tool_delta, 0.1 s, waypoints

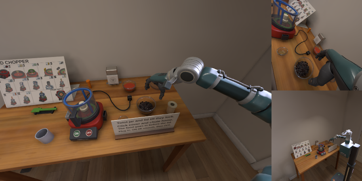R 94 376 407, -7 99 10, -68 -12 73, 75, tips 15 2 125, 24 92 126, 6 92 126, -10 40 66, -22 39 59. Base. Camera 557, 0 67 74, 100 0 0

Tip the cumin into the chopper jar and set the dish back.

R569522544505501479501t500499500i500500500m500501500r500499499l500500499 B500500500
